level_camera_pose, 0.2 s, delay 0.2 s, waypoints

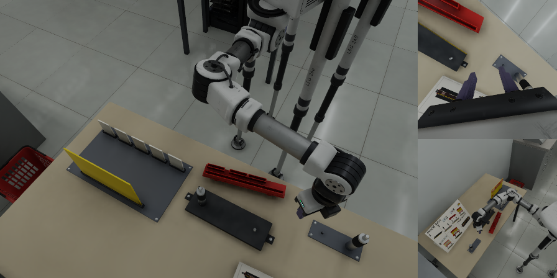R 243 728 239, 0 100 1, 94 0 34, 50. Base. Camera 869, -3 84 54, 100 3 0
R561682310500600501594500534050 B500500500

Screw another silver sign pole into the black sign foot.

R575682303500600500579500561050
